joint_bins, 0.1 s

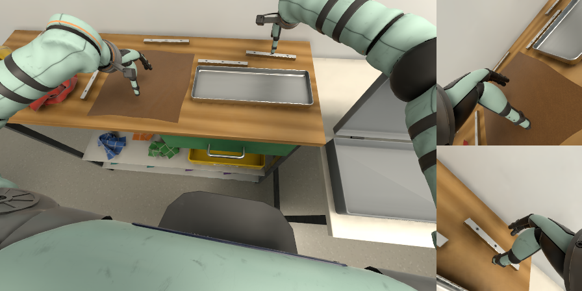R joints 92 29 -76 54 79 -70 72, 706 -71 909, 0 0 -100, 100 0 0, 63, tips 13 4 105, 18 85 106, 4 75 105. L joints 31 74 -17 127 80 -93 79, 471 304 930, 0 0 -100, -100 0 0, 81, tips 13 10 103, 18 -89 104, 3 -89 105. Torso joints 213. Base. Head 10 58. Camera 142 13 1310, 38 9 -92, 17 -99 -3

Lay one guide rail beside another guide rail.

127 127 128 125 127 130 126 183 128 129 128 128 128 128 128 127 128 128 128 128 128 128 128 128 255 128 128 128 128 128 128 128 128 128 128 128 128 128 128 128
